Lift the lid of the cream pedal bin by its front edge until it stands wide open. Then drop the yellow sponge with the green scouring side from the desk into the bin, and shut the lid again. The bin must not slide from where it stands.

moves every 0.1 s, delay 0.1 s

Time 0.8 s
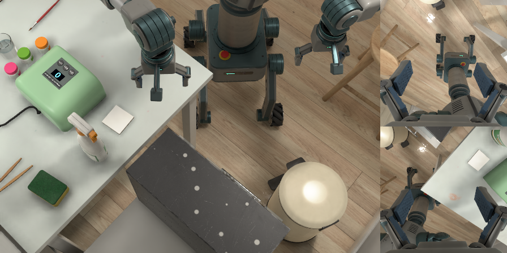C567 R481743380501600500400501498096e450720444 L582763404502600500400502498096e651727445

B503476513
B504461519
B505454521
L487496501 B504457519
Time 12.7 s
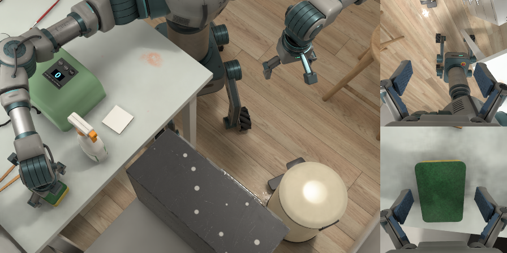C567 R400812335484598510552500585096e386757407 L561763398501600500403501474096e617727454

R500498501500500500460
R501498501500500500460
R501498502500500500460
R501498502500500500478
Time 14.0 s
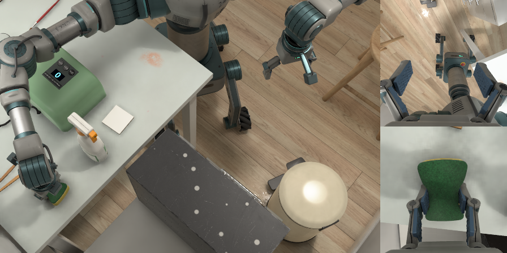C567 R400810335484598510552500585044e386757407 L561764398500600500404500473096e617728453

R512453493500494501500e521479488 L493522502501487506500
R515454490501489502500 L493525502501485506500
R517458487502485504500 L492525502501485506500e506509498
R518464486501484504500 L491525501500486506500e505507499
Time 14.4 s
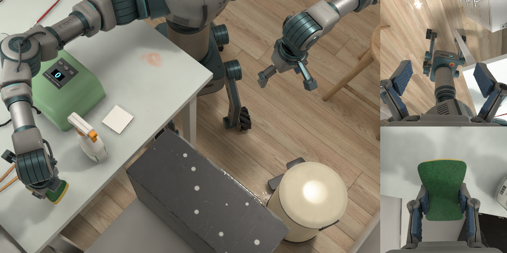C567 R405792331482598509544500590044e393749403 L558774398493600502411494456096e619732453

R518470487501483504500 L492524502499486506500
R517473487501482504500 L492525502500485506500
R518473486500483504500 L491524501500485506500
R521473489500483505500 L491524501499485506500
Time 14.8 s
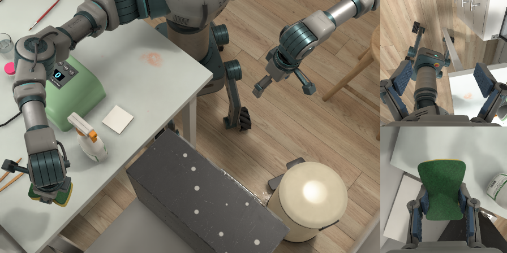C567 R413777323474596505516500599044e408741397 L553787398483599499425487435096e623736453

R523473493500483505500 L492524501498486506500
R527474496499483504500 L492524501498486506500e505508500
R532476499499482504500 L492524501498485506500
R536476504499482504500 L492524501497485506500
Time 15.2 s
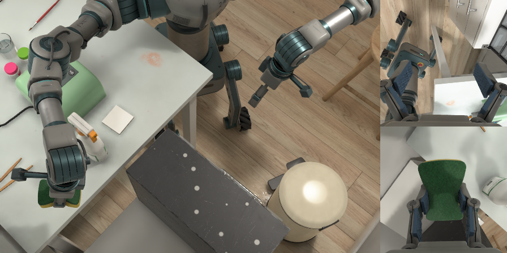C567 R422768320468595498494500600044e415737395 L550797398477597494440481422096e624739453

R539477508499483504500 L493524501497485505500
R542479511499483504500 L492524501497485505500
R545479513498483503500 L492524501497485505500
R546479513498483503500 L492524500496485505500e499506494
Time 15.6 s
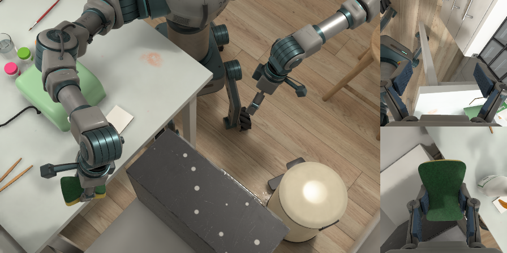C567 R439759322464592488467500595044e421731396 L546808398472595484462474411096e626742453

R546479513498483503500 L493523500496485505500e496503493
R543480513498484503500 L493521501497487504500
R539482512498485503500e521489503 L494518501497488503500
R529486509499489502500 L495513501497491502500
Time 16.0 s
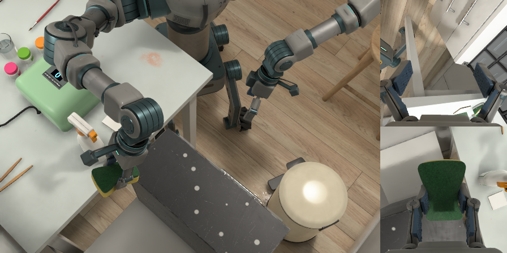C567 R458750327464590475445500583044e427726398 L543819398470592474483468407096e625743451

R518491507500493501500 L497507501498495502500
R508495504
hold
hold
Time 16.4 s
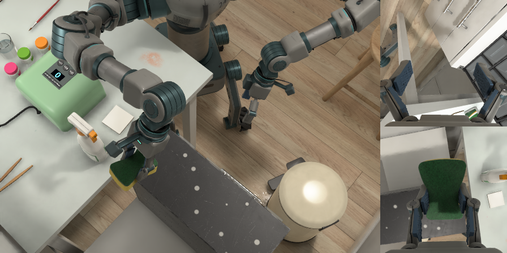C567 R468746330465589470435500576044e432723399 L541823398470590469493465407096e624745449

hold
hold
hold
R499497502 L500498501500499500500
hold
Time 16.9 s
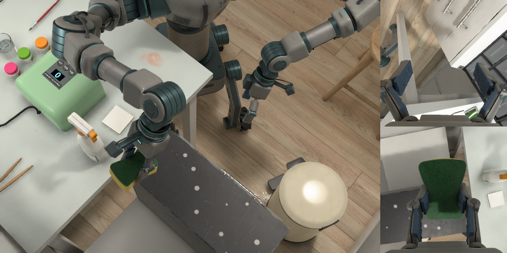C567 R467746330465589471435500576044e432723399 L541823398470590469492465407096e624745449

R499498502
hold
hold
B500501499
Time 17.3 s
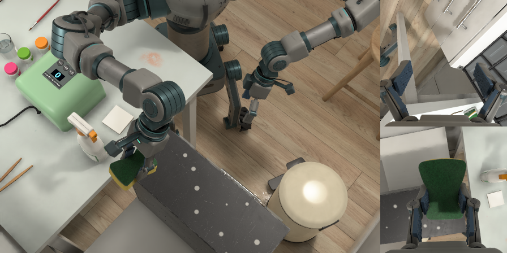C567 R467746330465589471435500576044e431723399 L541823398470590468493465407096e624745449

B496508496
B490522489
B484536481
B480545477
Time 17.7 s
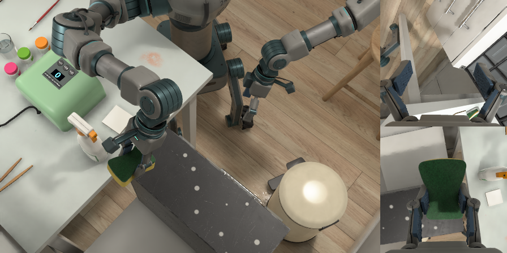C567 R466747334465589472437500578044e433723403 L542823401471591470491466407096e627745450

B479546476
B481542478
L498499500 B486530484
R493502498500500499500 B492515491
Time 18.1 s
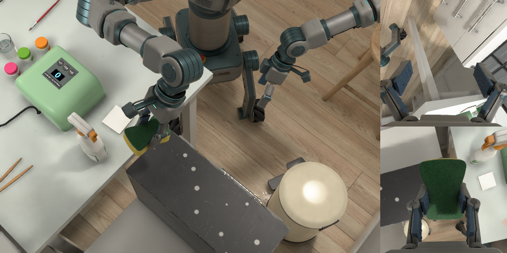C567 R475745351462588474442500582044e444722421 L555823412467590471485465408096e641745455

B498508496
R490502499 B500516494
B500532488
B500547484
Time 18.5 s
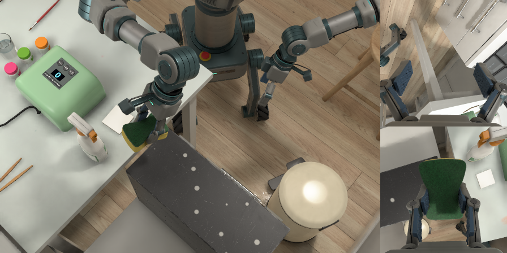C567 R473748353463589475445500583044e449723427 L556823413468591473482466408096e647745453

B500554482
B500551483
B500541486
B500524491
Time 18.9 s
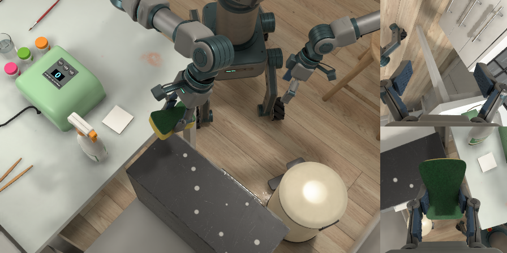C567 R491745360460588476448500586044e464722433 L575823415465590474479465409096e663745452

B501509496
B505509501
B511522503
B516538503
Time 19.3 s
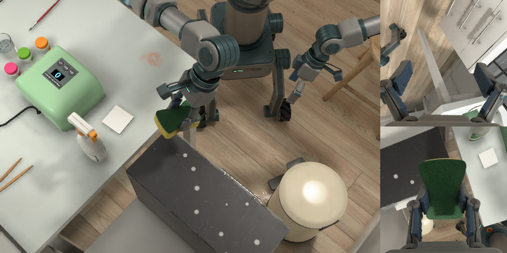C567 R492747359461589477449501586044e469723434 L577823414466590474477465409096e667744449

B518548503
B518550504
B517543504
B513530502
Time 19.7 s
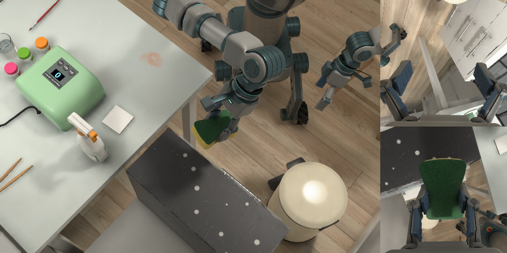C567 R518746353460589476448500586044e491722428 L602823408465590474479465409096e689745446

B507513501
hold
R487500502
hold
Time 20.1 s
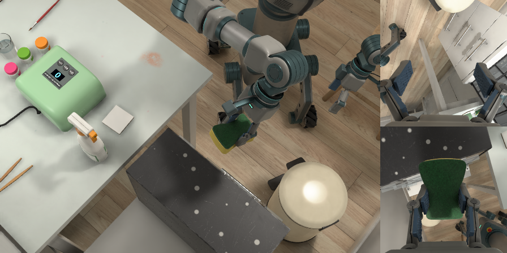C567 R522746350461589476448500586044e497723425 L606823406466590473478465409096e695744442

hold
hold
hold
hold
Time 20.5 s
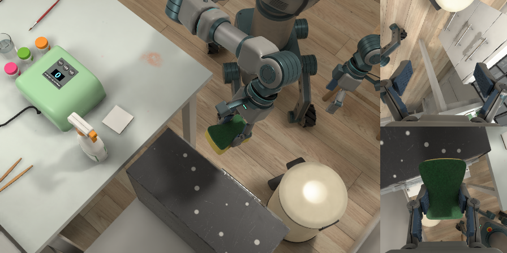C567 R522746350461589476448500585044e498723425 L607823406466590474478465409096e697745443

hold
hold
R502510504500497500500 L497510499498496499462
R506523508499493501500 L495523497495492499500
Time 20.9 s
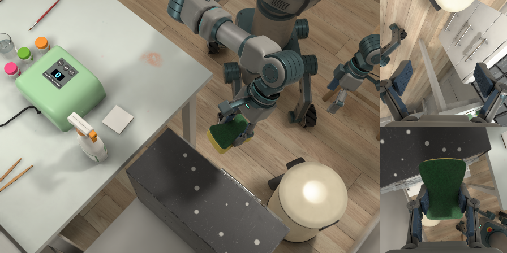C567 R523748351461589475447500585044e497723425 L607825406467590472481464409095e696745441

R509536510499489501500 L493536494492488498500
R512544513499486500500 L492544493490486497500
R513548514499485500500 L490547493489484497500
R513548515500485501500e483516498 L490548493488484497500e466552467
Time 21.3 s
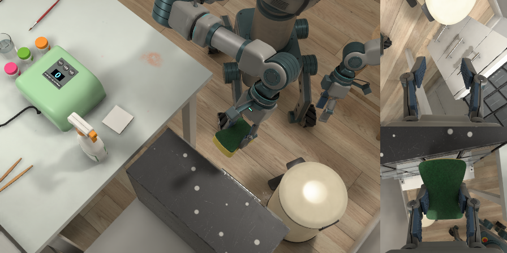C567 R528767355465587466431500573044e486729425 L603843403478586455497453412058e687760428

R513548515500485501500e486516497 L490549493488484496500e461554470
R514548515499486500500e488518495 L490549494489484496500e458556476
R513550514499486500500e490520494 L490551494489484495500e455557482
R513548514499485500500e492519493 L490550494489484494500e453556488
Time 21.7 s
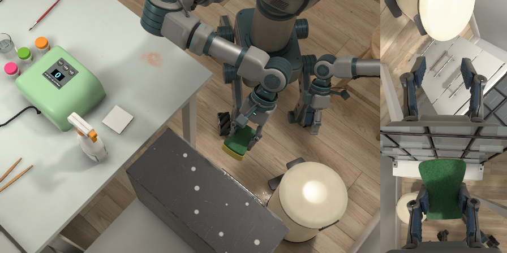C567 R533786360471586459419500558044e482734425 L599863400493580440511441420058e674777420

R514548515499485500500 L491551495490484493500e452556495
R514548515499485500500 L491551495491484493500e453554502
R514547514499485500500 L491550495491485492500
R512542513499487500500 L492546496492486492500
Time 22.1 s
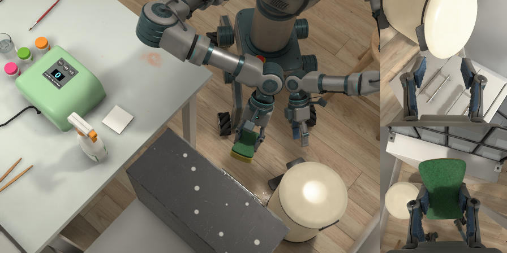C567 R540811367481585451407500535044e478744422 L594888396519568430523427435058e648806418

R509531510499490500500 L494534498494490494500
R506519507499494500500 L496521499496494497500
R504507504500497500500 L499509500498497499500
L500502501
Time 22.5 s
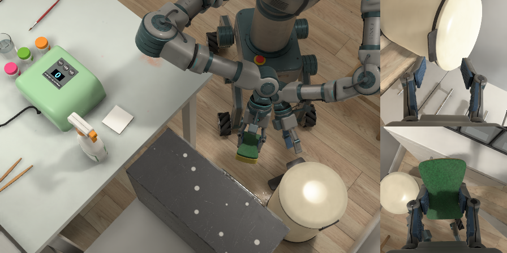C567 R542821370486585448403500526044e478749420 L592899395531562428525422443058e639816422

hold
hold
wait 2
R502498501 L502499500
hold
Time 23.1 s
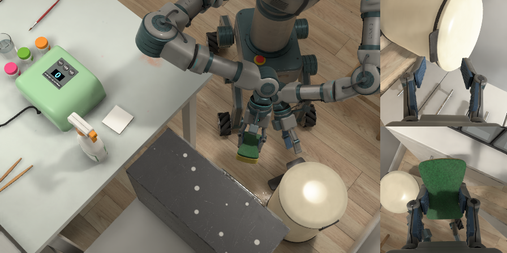C567 R542821369487585449403500526044e478749420 L592899395531562428525422443058e638817423

R502498500
hold
hold
hold
L502506497
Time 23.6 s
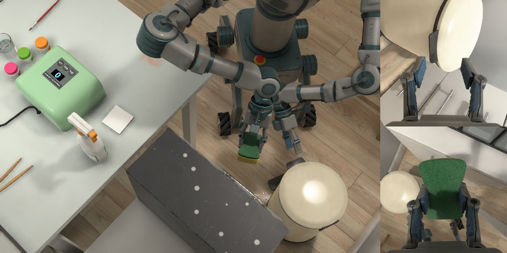C567 R543821369487585449403500526044e478749419 L593900395531562428525422443058e639817423

L504514492
L506517489
L506517487
L506515488
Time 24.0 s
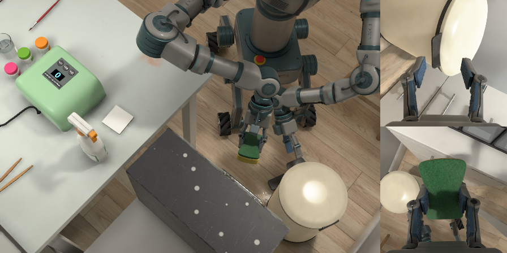C567 R543821369487585449403500526044e478749419 L594905392531562428525422443058e638819424

L506512489
L505508490
L504504492500501500478
L502494496
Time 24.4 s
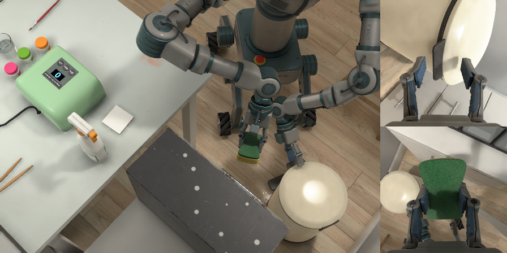C567 R543821369487585449403500526044e478749419 L596912386531562428524422443058e638822425

L502482499501500501500
L502468498503500502500
L503456493504500502500
L505450489504500502500e518463484
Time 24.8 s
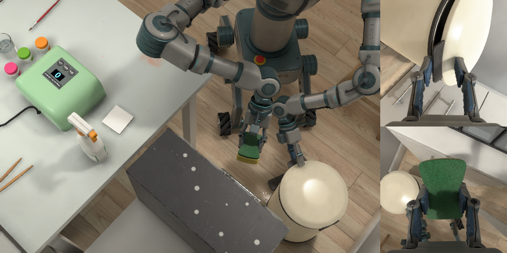C567 R543821369487585449403500526044e478749419 L597905386530564429525423441036e642817422

L507447485504500502500
L509448481505499502500
L510449477505499502500
L512451473504500502500
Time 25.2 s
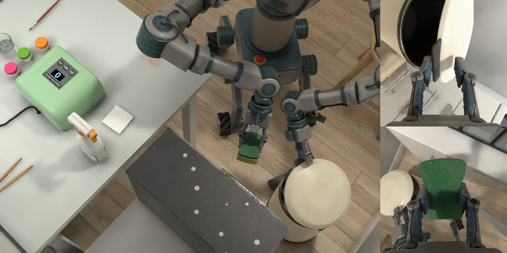C567 R543821369487585449403500526044e478749419 L600884380528570434527429435036e651800416

L513454470504500502500
L515458467505500502500
L516462464505500502500e513473501
L517468462505500503500e509478501
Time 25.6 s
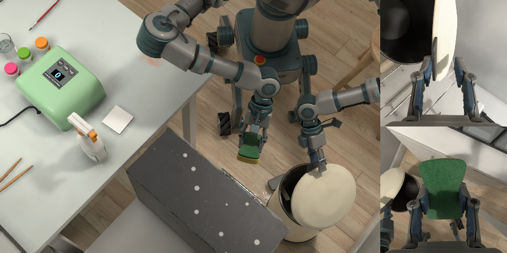C567 R543821369487585449403500526044e478749419 L605865366526576440529435430036e660786415

L518474460504500503500
L519480458504500503500
L519484458505500502500
L520488457505500502500
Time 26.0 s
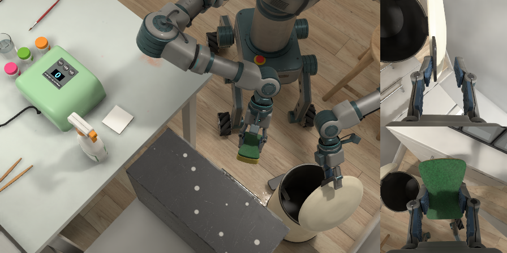C567 R543821369487585449403500526044e478749419 L612854349523581446532441426036e664778416

L519493457504500503500
L518498461503500503500
L516500467503500502500
L511500477502501501500
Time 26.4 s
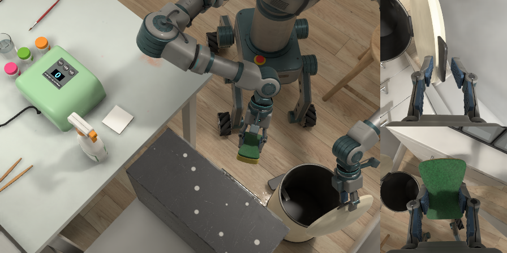C567 R543821369486585449403500526044e478749419 L621851330520586452534448421035e659780415

L506499487500501501516
L503499496
L501499500
hold
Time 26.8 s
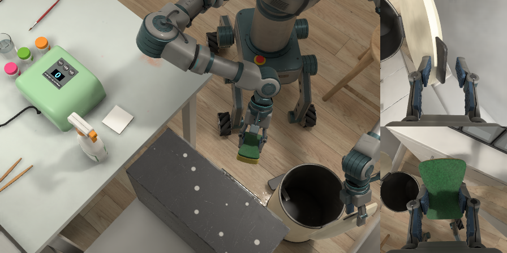C567 R543821369487585449403500526044e478749419 L624851322519587454534451420048e654782414

hold
hold
hold
hold
L500497503
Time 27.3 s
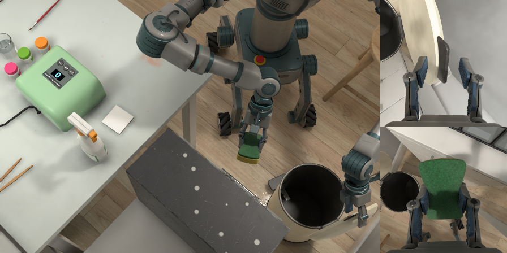C567 R543821369487585449403500526044e478749419 L624851322519587454534450420052e654782414

hold
hold
hold
hold
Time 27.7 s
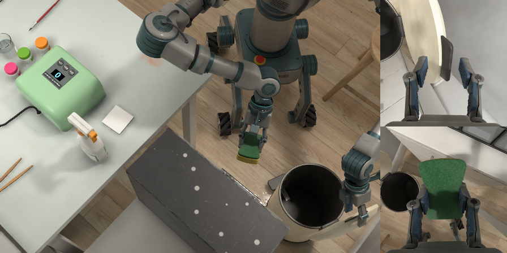C567 R543821369487585449403500526044e478749419 L624851322519587454534450420052e655782414

R508508500
R517518499
R527528497
R532535497e539518475
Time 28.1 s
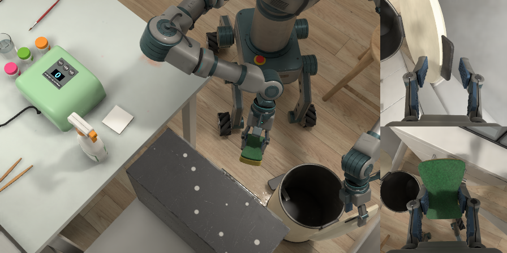C567 R546825369486585449403500526044e482750416 L624851322519587454534450420052e655782414

R535539497e541521476
R535539496
R535538496
R535539497
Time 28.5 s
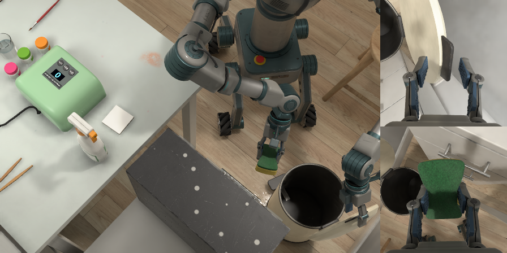C567 R561842366486585449403500526044e498759406 L624851322519587454534450420052e655782414

R536539497 L501499502
R535539496
R535539496
R534539496
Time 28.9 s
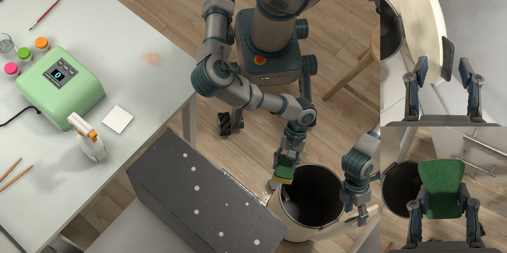C567 R576860364486585449403499526044e516773401 L624851322519587454534450420052e655782414

R534539496
R534538496
R535538496
R534538496
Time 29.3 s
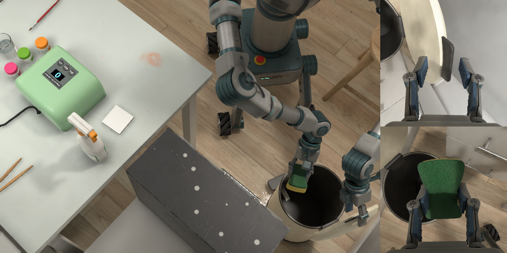C567 R591878361486585449403499526044e533788402 L624851322519587454534450420052e655782414

R533537496
R530534497
R522525498e527534521
R513514499499500499540e516525516
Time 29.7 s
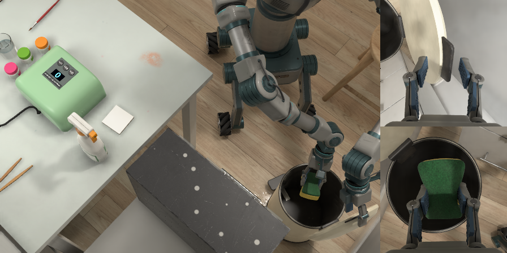C567 R606895359486585449403499526044e551804409 L624851322519587454534450420052e655782414

R504505499499500499540
R500500500499499500540
R499498500500499500534
hold
